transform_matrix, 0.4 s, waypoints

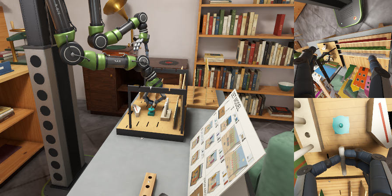R 471 4 45, 0 0 -100, -100 -2 0, 7, tips 0 -13 129, 12 11 131, -12 11 131. L 318 379 249, 0 -56 -83, 36 77 -53, 126, tips 0 75 146, 12 -74 147, -12 -75 147. Base. Camera 658 -1084 529, -19 91 -38, 98 20 0
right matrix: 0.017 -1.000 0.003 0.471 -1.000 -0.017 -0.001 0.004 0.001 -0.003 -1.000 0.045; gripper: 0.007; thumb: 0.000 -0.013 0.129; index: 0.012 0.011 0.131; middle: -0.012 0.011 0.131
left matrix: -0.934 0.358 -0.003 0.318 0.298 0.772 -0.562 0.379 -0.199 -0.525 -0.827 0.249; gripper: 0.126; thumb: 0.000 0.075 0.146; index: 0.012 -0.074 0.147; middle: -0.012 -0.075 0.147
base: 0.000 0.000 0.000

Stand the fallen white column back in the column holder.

right matrix: -0.379 -0.909 0.173 0.461 -0.925 0.372 -0.071 -0.025 0.000 -0.187 -0.982 0.087; gripper: 0.000; thumb: 0.000 -0.010 0.129; index: 0.012 0.009 0.130; middle: -0.012 0.008 0.129
left matrix: -0.934 0.358 -0.003 0.318 0.298 0.772 -0.561 0.379 -0.199 -0.525 -0.828 0.249; middle: -0.012 -0.074 0.147
